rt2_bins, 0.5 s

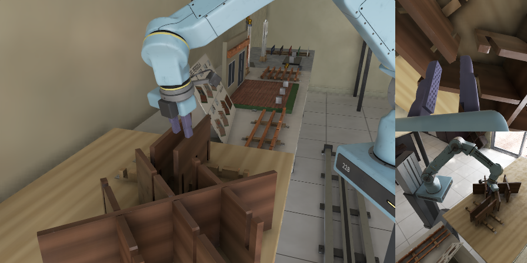R 611 -21 197, -20 -16 -97, -61 80 0, 26. Base. Camera 720 646 482, -18 -90 -39, -98 20 0

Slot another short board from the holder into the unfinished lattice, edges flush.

0 120 41 119 129 129 182 164 128 128 128
